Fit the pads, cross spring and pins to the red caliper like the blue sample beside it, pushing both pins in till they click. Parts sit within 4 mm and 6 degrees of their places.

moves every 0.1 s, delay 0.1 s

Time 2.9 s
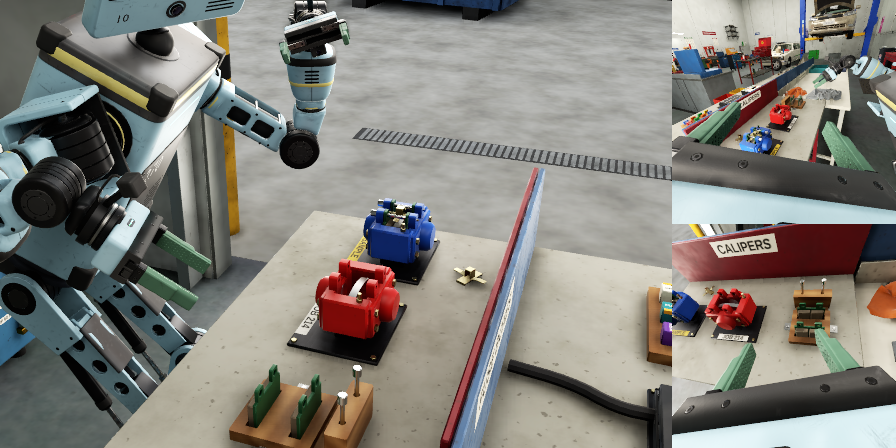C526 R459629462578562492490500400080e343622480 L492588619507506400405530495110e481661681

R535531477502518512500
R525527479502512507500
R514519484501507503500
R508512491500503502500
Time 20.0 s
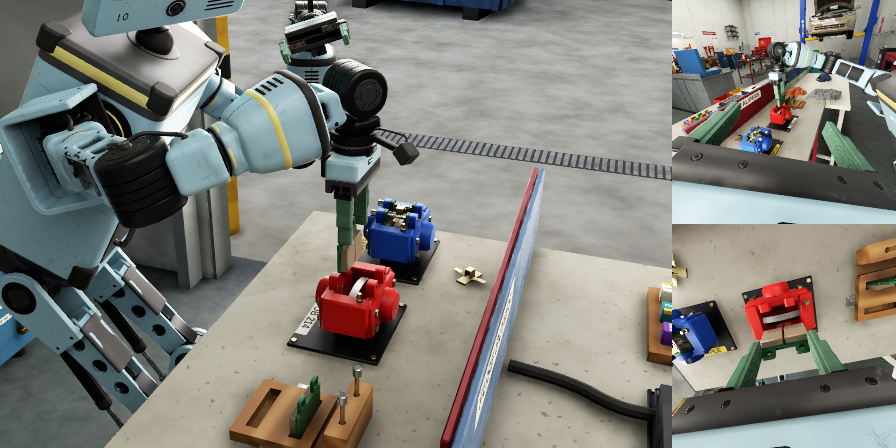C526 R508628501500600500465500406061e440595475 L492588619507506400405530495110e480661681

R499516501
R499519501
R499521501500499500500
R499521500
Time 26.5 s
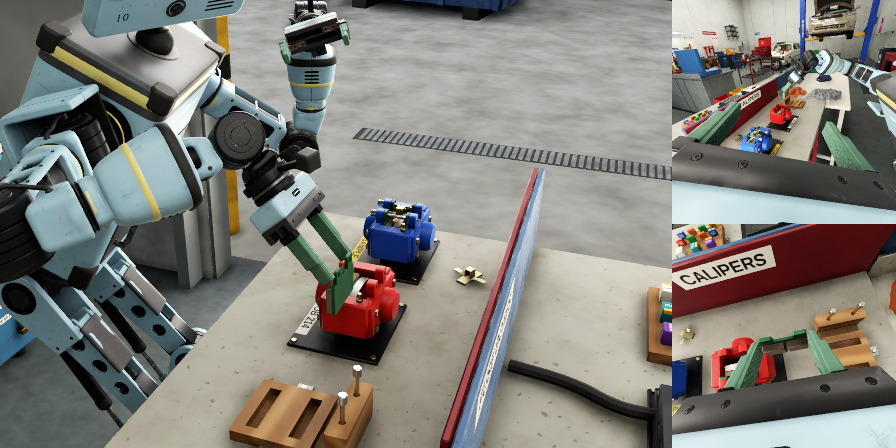C526 R503627477561575476464500407061e402606461 L492588619507506400405530495110e481661681

R516502543500499500500
R513502536
R508502524
R505501515e513495505
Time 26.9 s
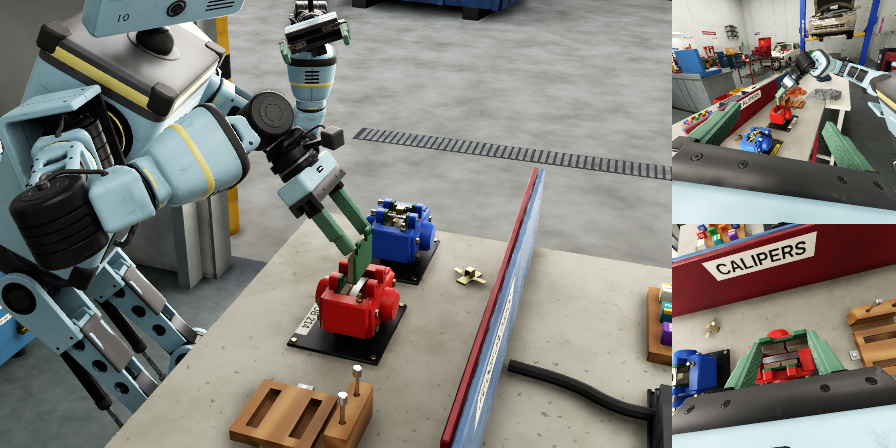C526 R510628496561575476464500407061e418603464 L492588619507506400405530495110e481661681

R502500507e505496502
Re501497501
hold
hold
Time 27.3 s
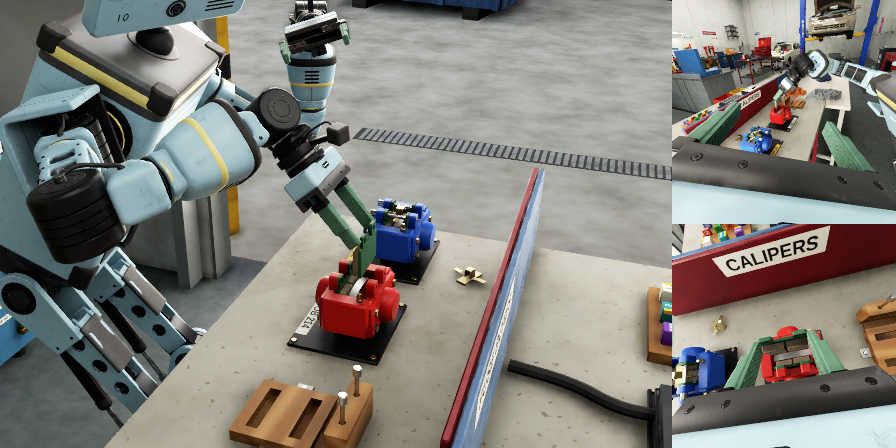C526 R512628500561575476464500407061e421602465 L492588619507506400405530495110e481661681

R501507499500500501500
R502515498
R502520498
R502523499
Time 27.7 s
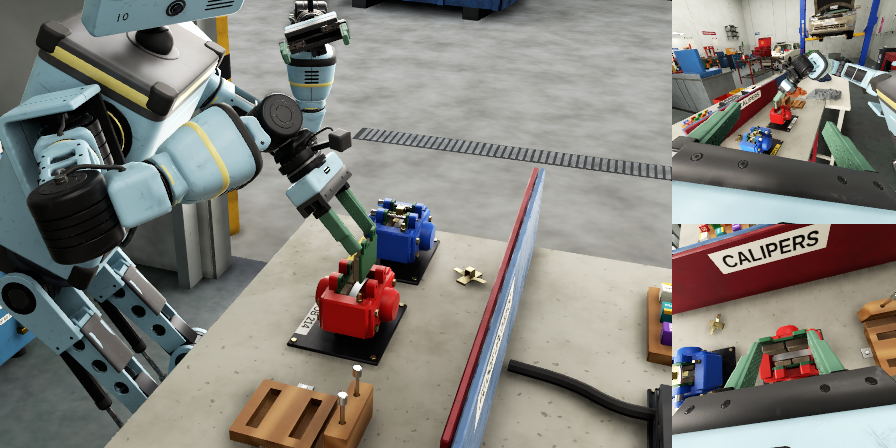C526 R512632500561576476464499407061e421603465 L492588619507506400405530495110e480661681

R501525500
R499526501
R499521500
R499515500
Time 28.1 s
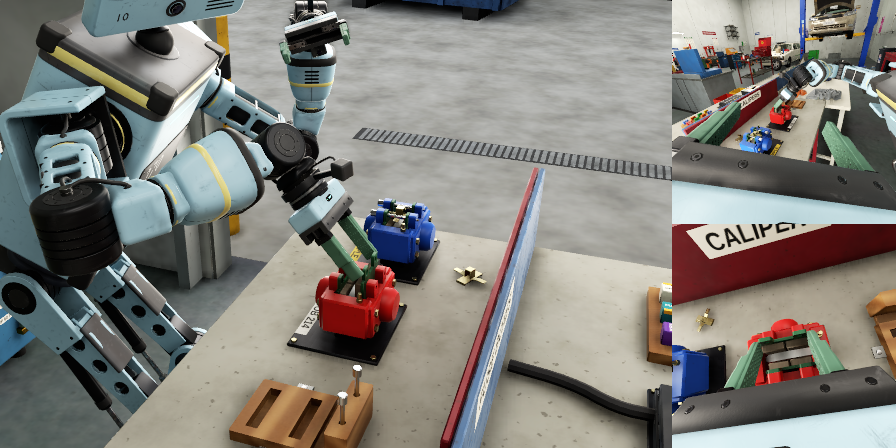C526 R513643499561576476464499407061e421607464 L492588619507506400405530495110e480661681

R500507500
R500502500
hold
hold
R500500500500500501510
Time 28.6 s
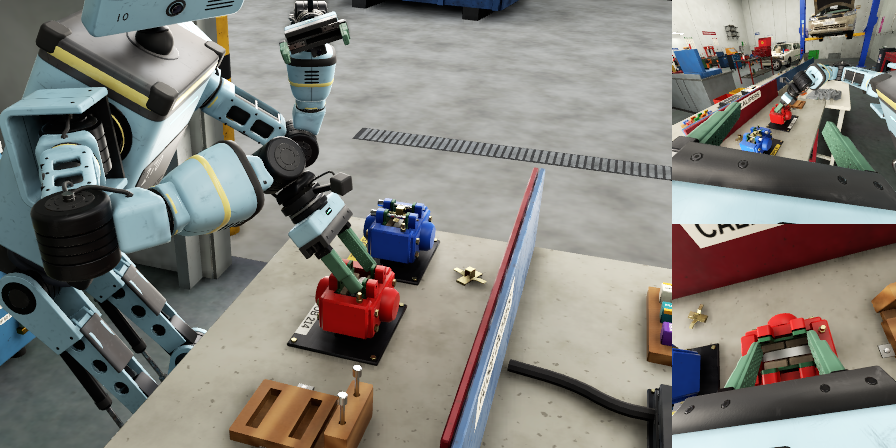C526 R513647499561576476464499407061e420608464 L492588619507506400405530495110e480661681

R500500500500500501508
hold
hold
hold
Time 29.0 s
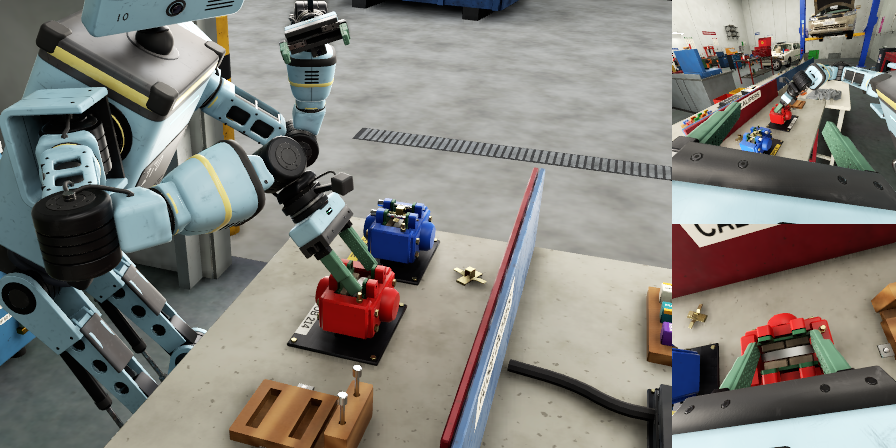C526 R513647499560576476464499407069e421608464 L492588619507506400405530495110e480661681

hold
R498493501
R497485502
R499474505500497500500
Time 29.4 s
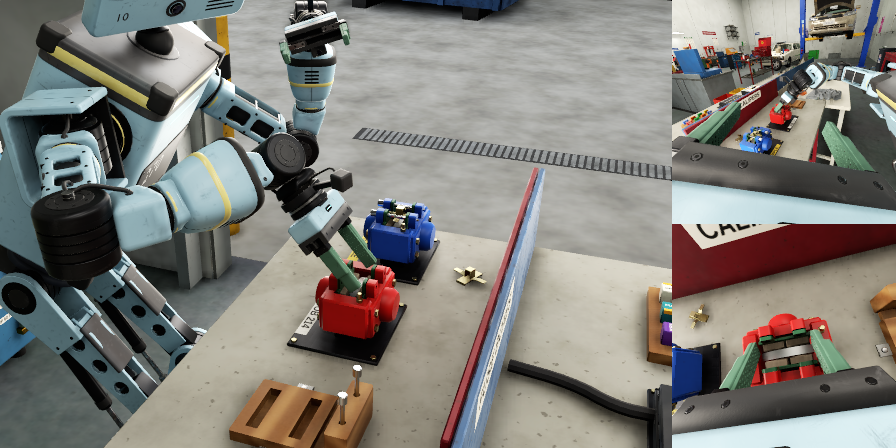C526 R512645500560576476464499407069e421608464 L492588619507506400405530495110e480661681

R505468511500492500478e504488501
R522483522500481500500e513491504
R539504532500470500500e522499508
R547513536500466501500e529505511
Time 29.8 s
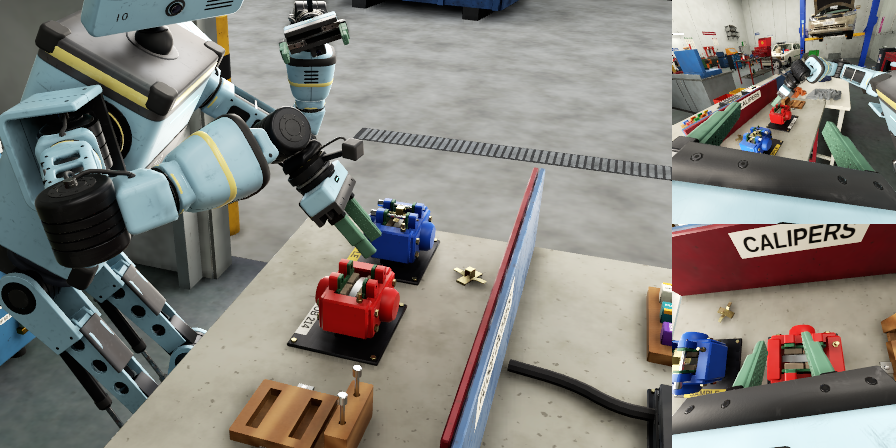C526 R518636507564576490485499401047e423604465 L492588619507506400405530495110e480661681

R547514536500465501500e534505515
R546515536500466500500e537506519
R545516534500468499500e541509524
R543520532501471500500e540513527
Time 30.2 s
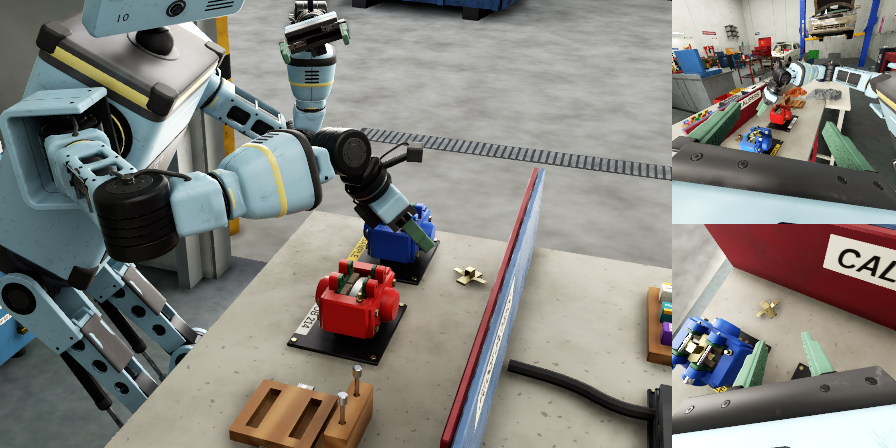C526 R539642522560577522536499407047e438606472 L492588619507506400405530495110e481661681

R538524529501475500500
R531525524500482500500
R523524518500488499500
R515519512500493499500
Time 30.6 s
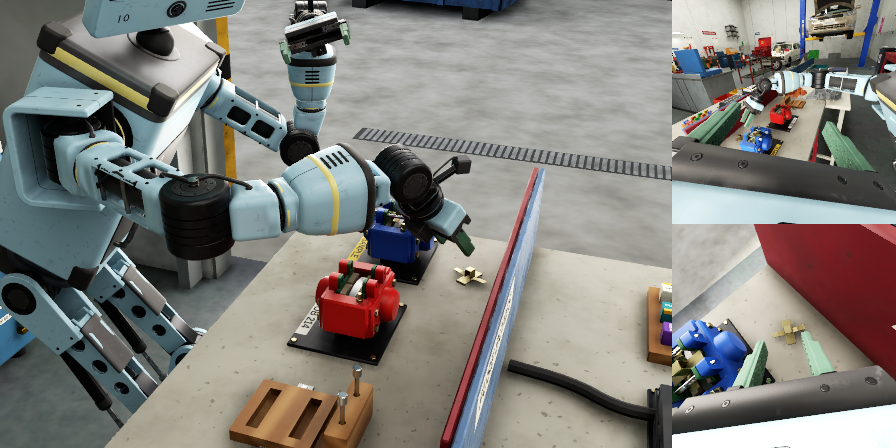C526 R555652534549577542565500424047e455612485 L492588619507506400405530495110e481661681

R509512506500496500500
R504505503
hold
hold
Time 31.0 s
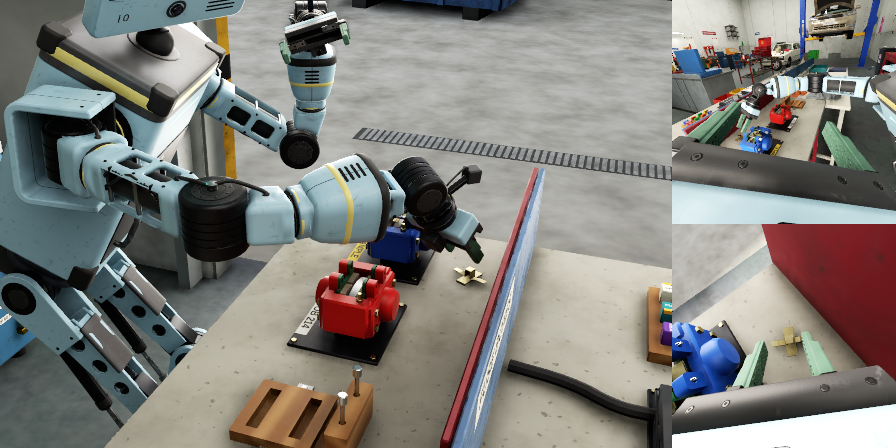C526 R558656537547577544569500427047e460616490 L492588619507506400405530495110e481661681

R503505501499500499480
R507510503
R509516505498500500500
R508517505
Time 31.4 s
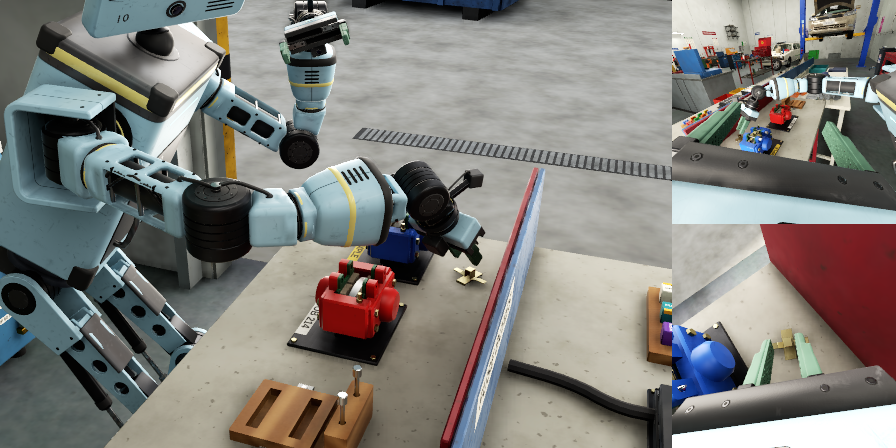C526 R560659537547577544569499427027e461617491 L492588619507506400405530495110e481661681

R504515503
R501511501500500499500
R500506500
hold
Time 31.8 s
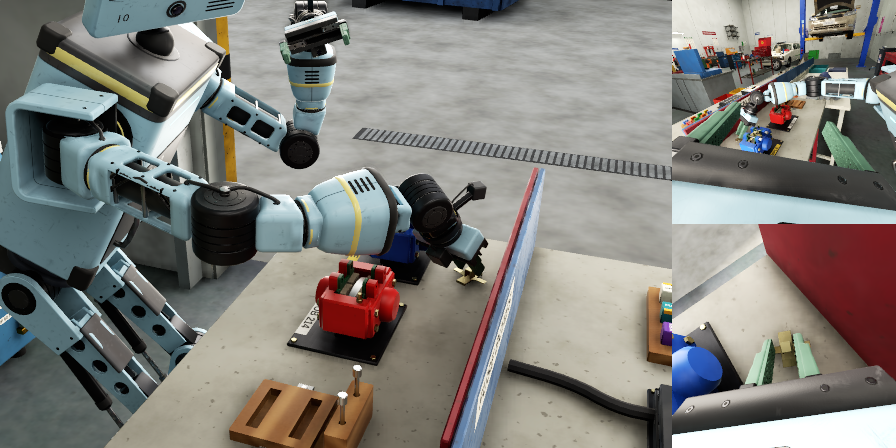C526 R562665538547577543569498427027e462619494 L492588619507506400405530495110e481661681

hold
R500500500500500500474
hold
hold
hold
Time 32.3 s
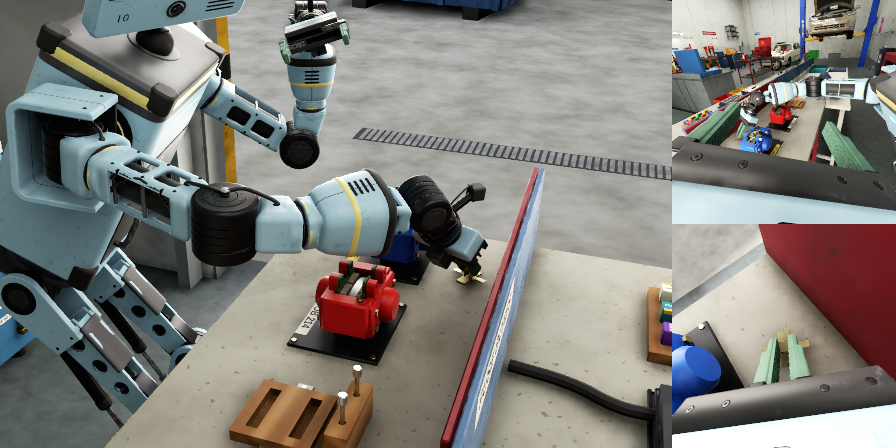C526 R562665538548577543569498427013e462620494 L492588619507506400405530495110e481661681

hold
hold
R500492500
R500481500500501500500
R500464500500504500500
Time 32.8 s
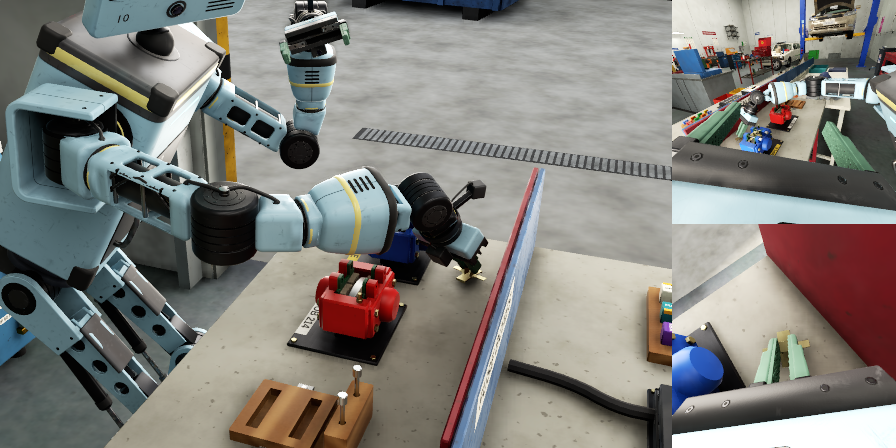C526 R562663538548577543569498427012e462619494 L492588619507506400405530495110e481661681

R499451498500509500500
R491446493500514500500
R481451487500519500500e481465480
R470467477500522500500e471472472
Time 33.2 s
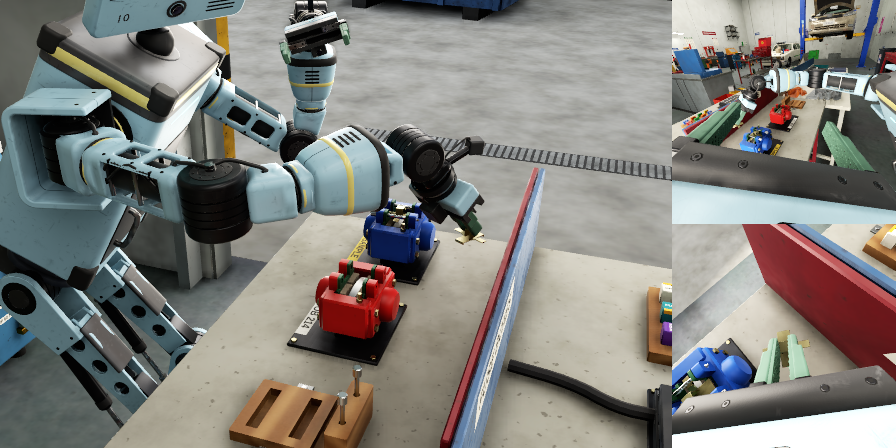C526 R559642536554577534555498417012e460609491 L492588619507506400405530495110e481661681

R461485470501523501500
R456498467501524501500
R456501468501524500500
R456503469501523500500
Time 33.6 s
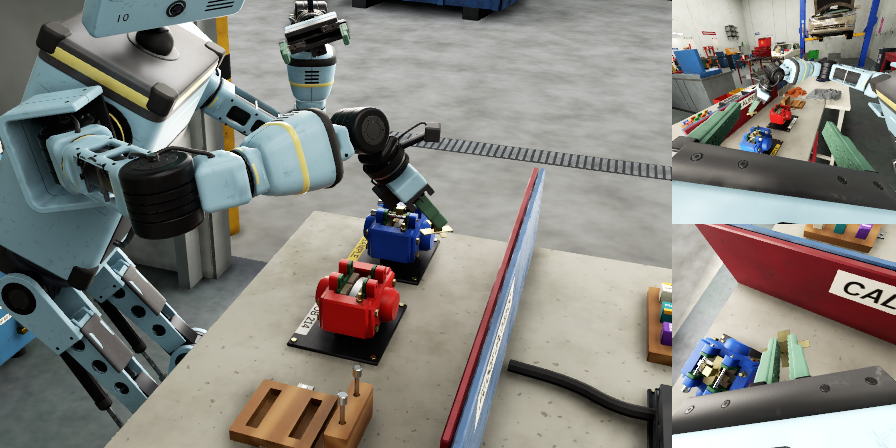C526 R542636524563577513523498403012e445601477 L492588619507506400405530495110e481661681

R457503468501523501500
R458503468501523501500
R458503469500522500500
R463503472500519500500
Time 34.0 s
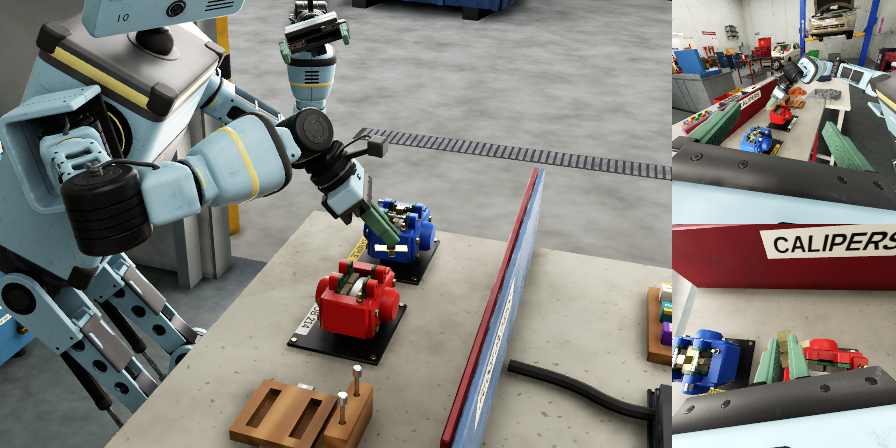C526 R522637510564577492488499401012e430602468 L492588619507506400405530495110e481661681

R470503477501516501500
R479502484500512501500e486498496
R488501490500507501500
R495500495
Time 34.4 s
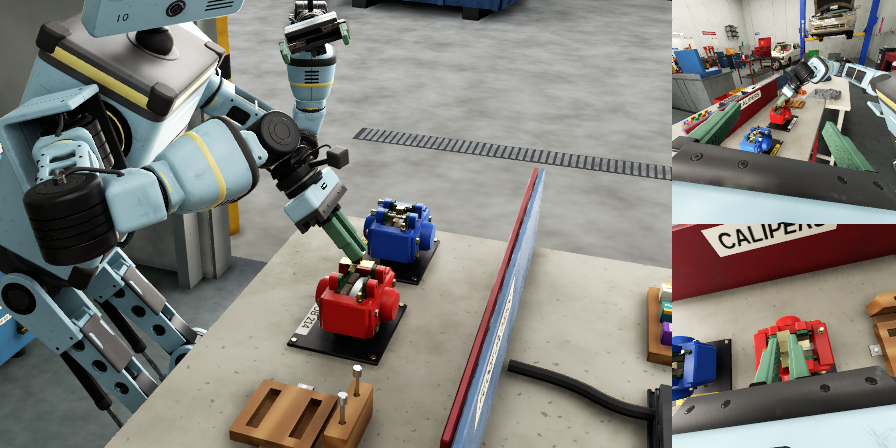C526 R510637501560577478467499406012e420603464 L492588619507506400405530495110e481661681

R499501499500501500500
hold
hold
R502504499
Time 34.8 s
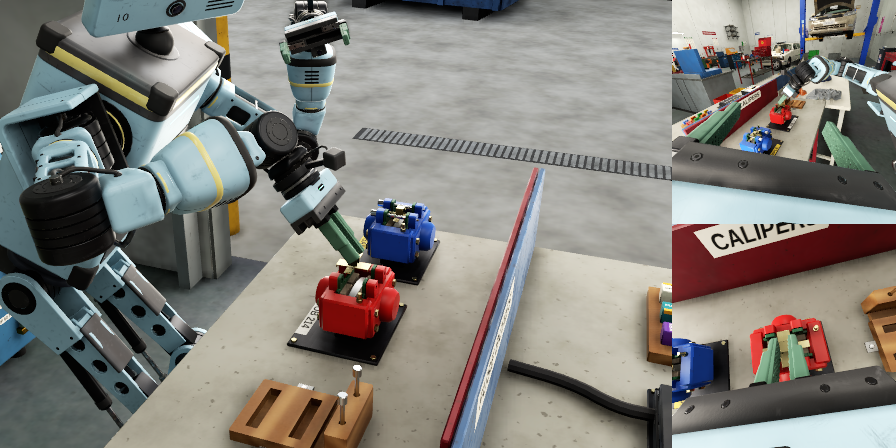C526 R509638501560577477465499406012e419603464 L492588619507506400405530495110e481661681

R504509498500501500500
R504512499
R502513500
R500511500
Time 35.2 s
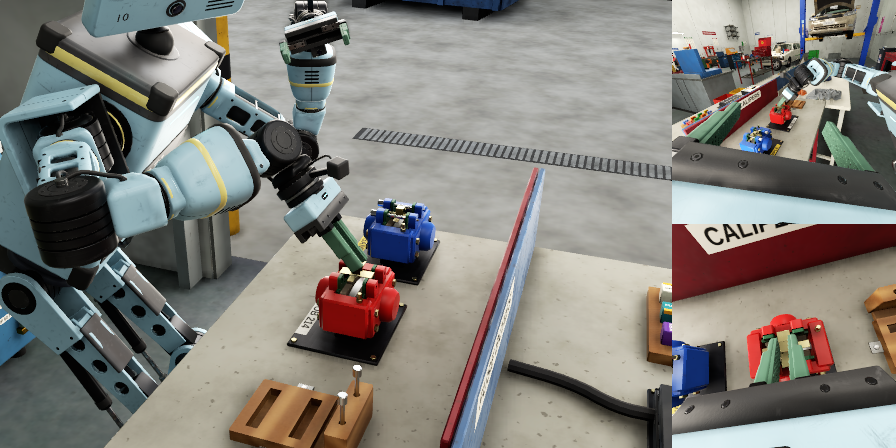C526 R511642500560577477464499407012e420604464 L492588619507506400405530495110e481661681

R499509500
R500505500
hold
hold
R500502500501500500510
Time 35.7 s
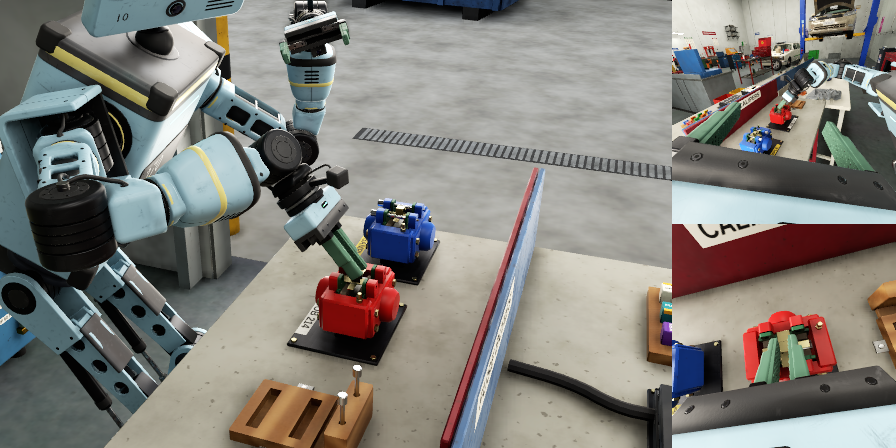C526 R511645500560577477464499407012e419605464 L492588619507506400405530495110e481661681

R500502500501500500508
hold
hold
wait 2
R498492500
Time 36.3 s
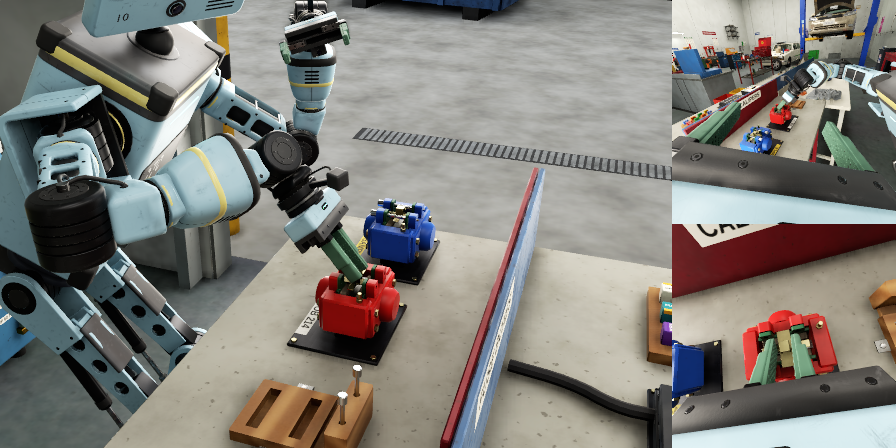C526 R511645500560577477464500407020e419605464 L492588619507506400405530495110e481661681

R496484500500501499500
R492475495506507496500
R489472486513514493516
R489480474521521489500
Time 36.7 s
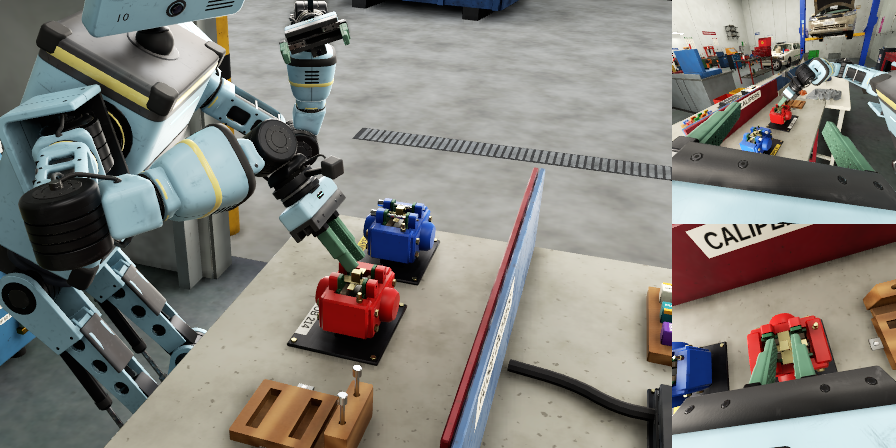C526 R509639499561576477460504408020e417604463 L492588619507506400405530495110e481661681

R490492465529527486500
R490499461533530485500
R491500461534529485500
R491499461535528486500
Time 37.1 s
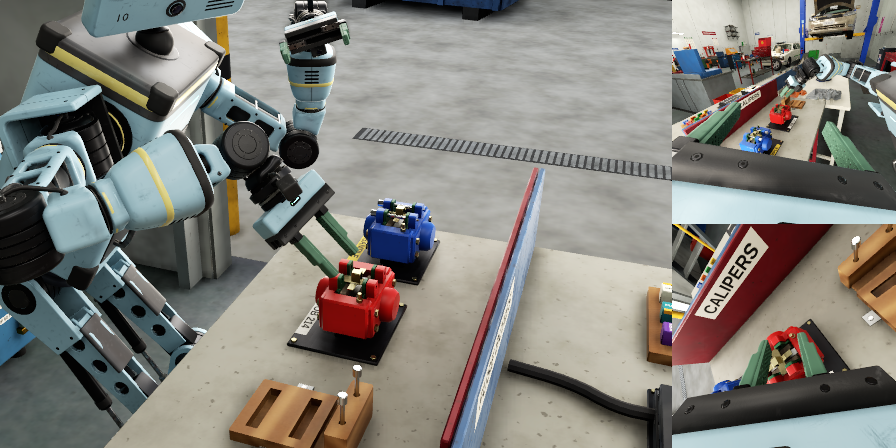C526 R504633485568571482435547440036e400608460 L492588619507506400405530495110e481661681

R490499462536527487500
R490499462537526488500
R491499462538526489500e473509504 Le500501500
R491500462539525491500
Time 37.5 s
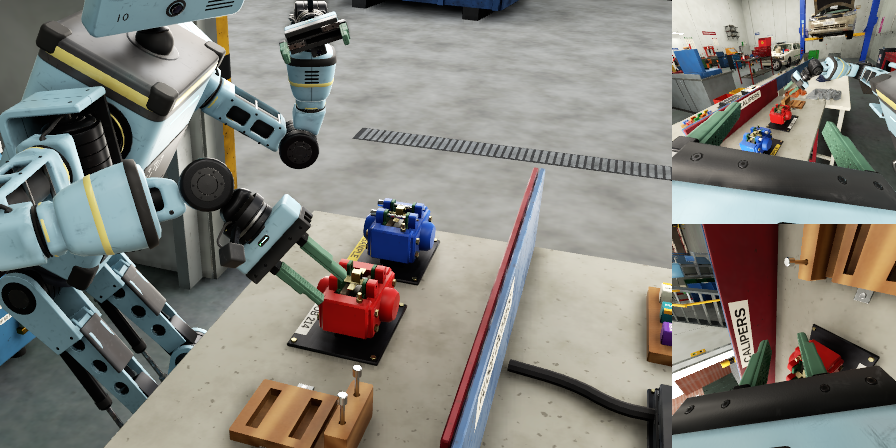C526 R499633468576564489436577504036e384611461 L492588619507506400405530495110e481661681

R491500462540523491500
R491502461541522493500
R492504461541521494500
R496510462539519495500e499505502
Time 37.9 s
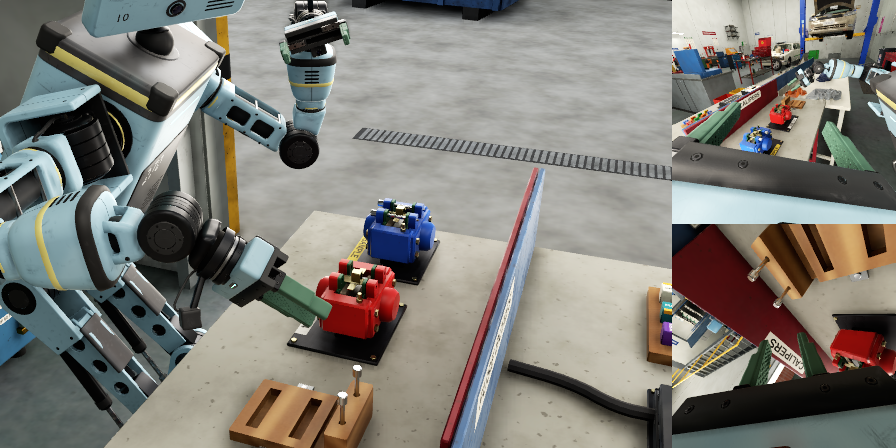C526 R495633451582557498460560569036e375614463 L492588619507506400405530495110e481661681

R499516463537517496500e504504499
R501518470530513497500e507502499
R502519476522510499500
R503513485514506499500
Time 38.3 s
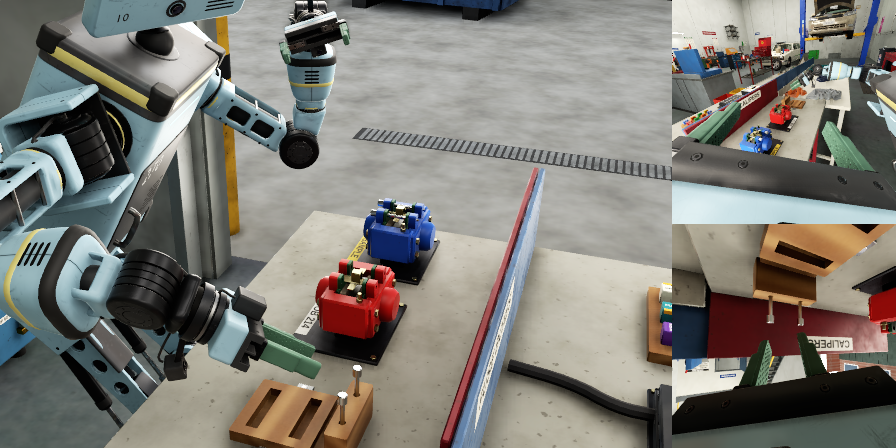C526 R494639435586550506485514598036e377615463 L492588619507506400405530495110e481661681

R502510492508503500500
R501505496503501500500
hold
R500499500500500500500
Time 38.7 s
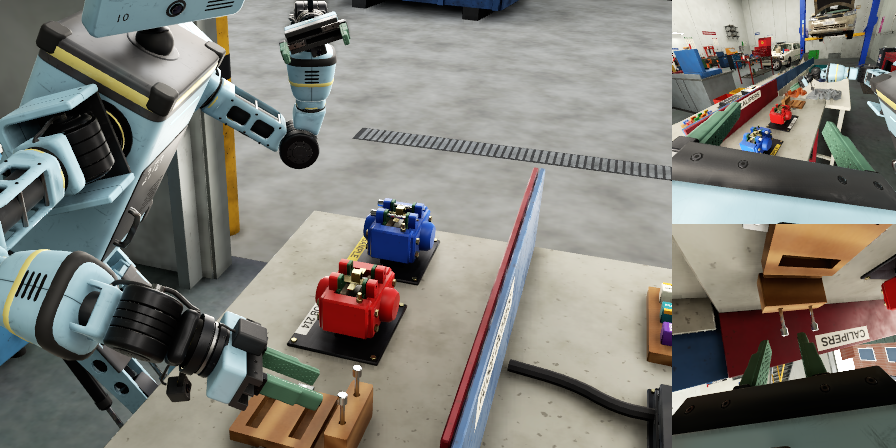C526 R495644431587548508491500600036e379615462 L492588619507506400405530495110e481661681

R500499501
R501500501500500500490
R505503501
R509505501500500499500
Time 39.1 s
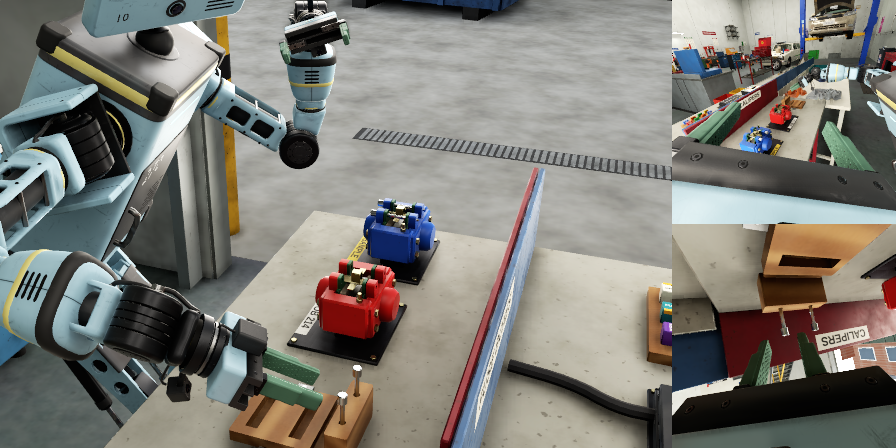C526 R495643431587548508491500600036e379615462 L492588619507506400405530495110e481661681

R514506502501500498500
R516507502501500498500
R513507501
R509505501
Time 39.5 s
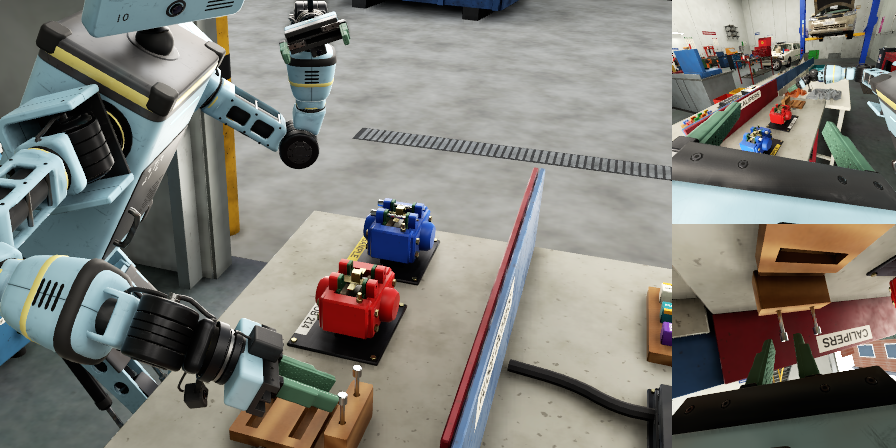C526 R500646431588546508491499600026e384614461 L492588619507506400405530495110e481661681

hold
hold
R500500500
hold
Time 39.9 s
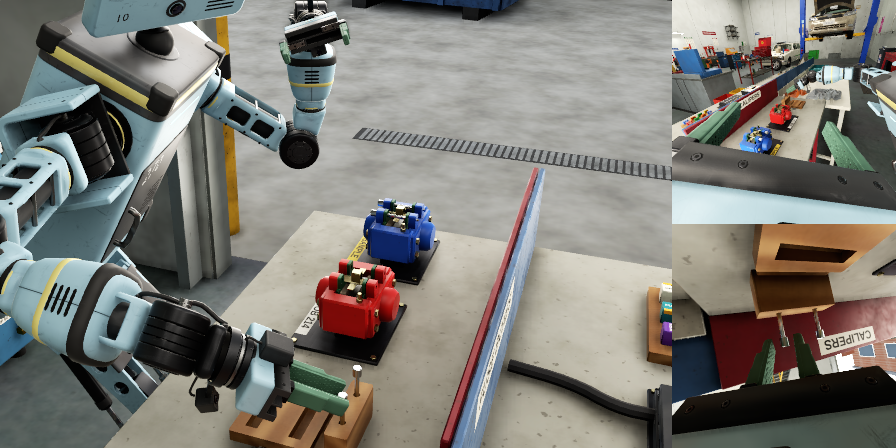C526 R503647431589546508491499600026e386613461 L492588619507506400405530495110e481661681

R500500500500500500474
hold
hold
hold
R500500500
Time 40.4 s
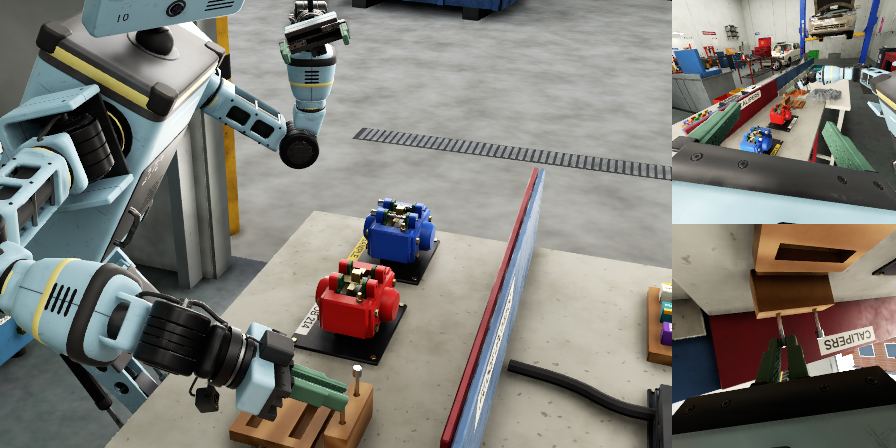C526 R503647431589546508491499600011e386613461 L492588619507506400405530495110e481661681

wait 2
R500492500
R500482500
R500468500
R500457501497498500500
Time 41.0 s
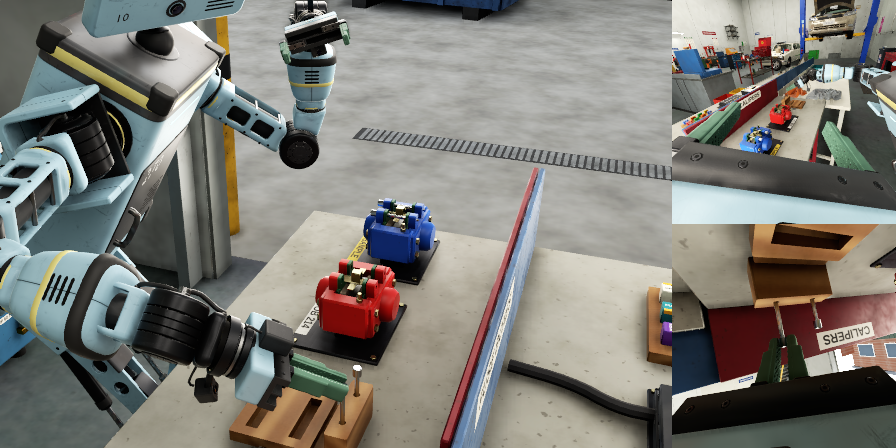C526 R503642431588546508491499600010e386613461 L492588619507506400405530495110e481661681

R499451505486491501500
R497452511474482503500
R492469527467476504500
R486489542464473503500
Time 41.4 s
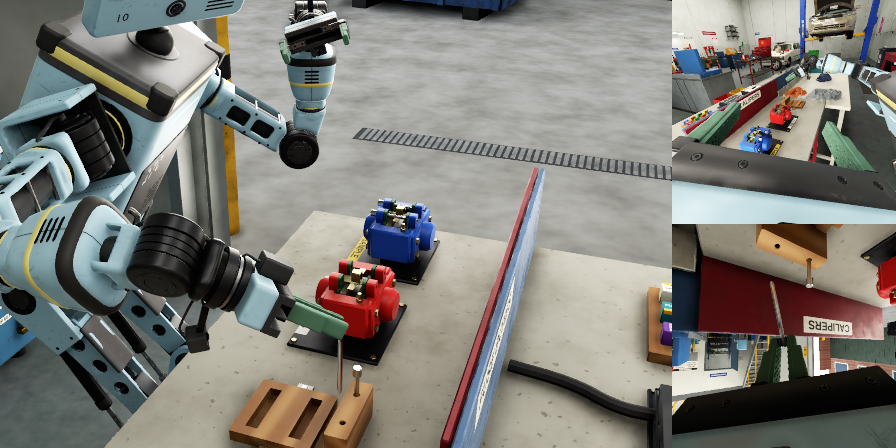C526 R502622435585551511473525593011e387611461 L492588619507506400405530495110e481661681

R480505552464472502500e481508504
R478514558465470502500e480511503 Le501500500
R478518559466469502500e483510504
R479518560467469501500e486506503
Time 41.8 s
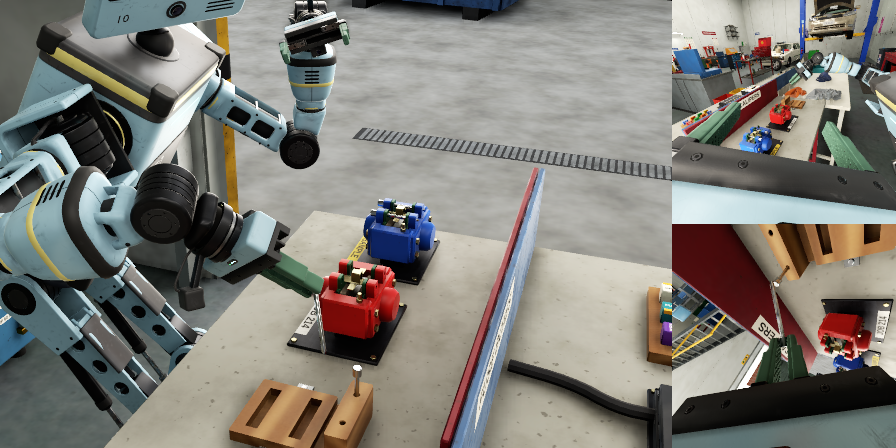C526 R493624459577562515439564547011e380614462 L492588619507506400405530495110e481661681

R479519560468468501500e489505503
R478519560469467501500e494503502
R478518560470466501500e497501500
R479518559471465501500e503498499
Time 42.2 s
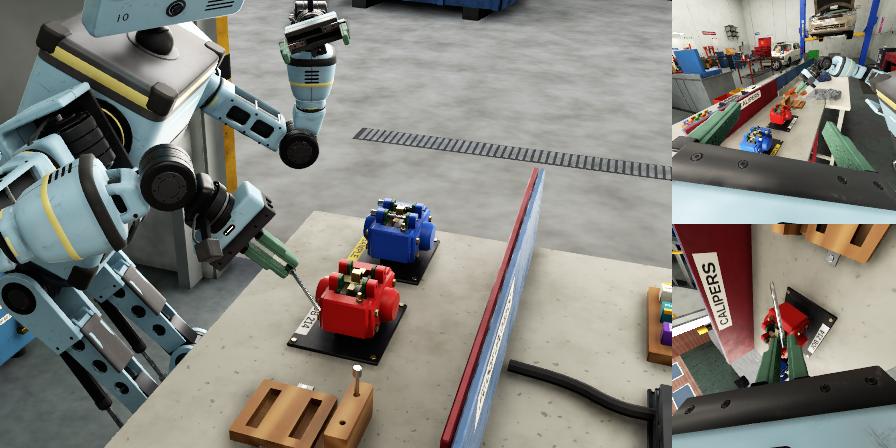C526 R484633486568572517432570478011e375616463 L492588619507506400405530495110e481661681

R484519555474467500500e512496498
R491519551477470500500
R499520542483477500500
R506517532488483500500
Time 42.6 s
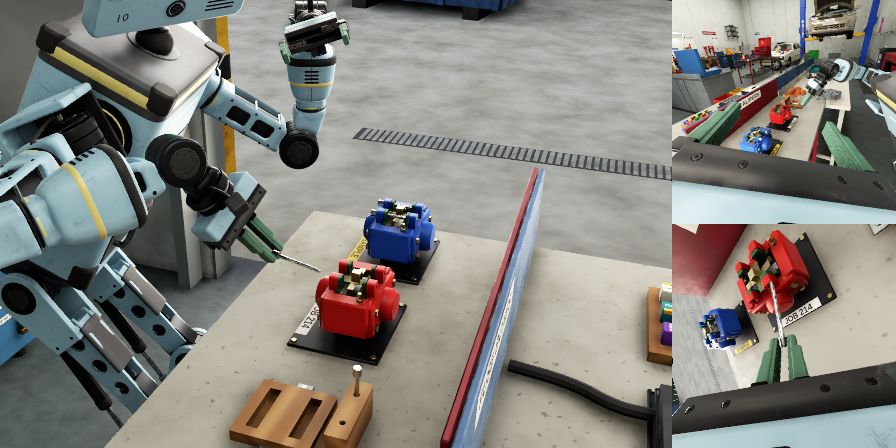C526 R478640507560578518452552430011e380614462 L492588619507506400405530495110e481661681

R507513521493489500500
R505508513496494500500
R503503506
hold
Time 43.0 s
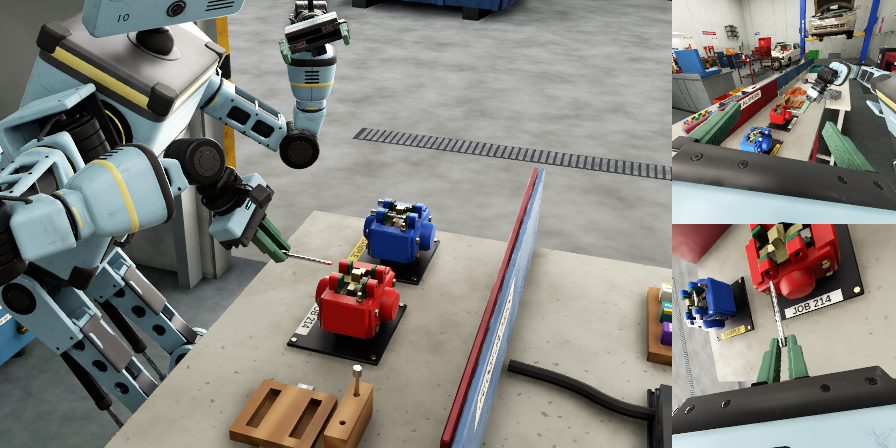C526 R481646517556581518467542415011e390610460 L492588619507506400405530495110e481661681

hold
hold
R504501498
R508501496501499500500
R511501495
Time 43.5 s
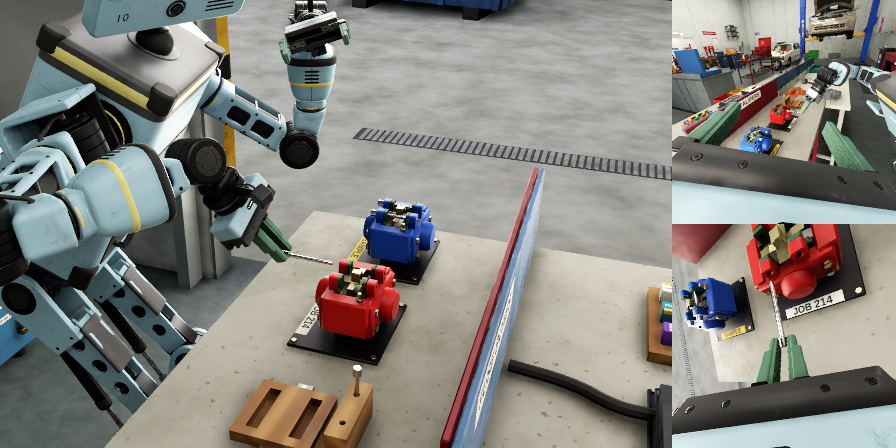C526 R482646517556581518467542416011e392610460 L492588619507506400405530495110e481661681

R513500494500500500500
R518500494
R521500493
R519500493
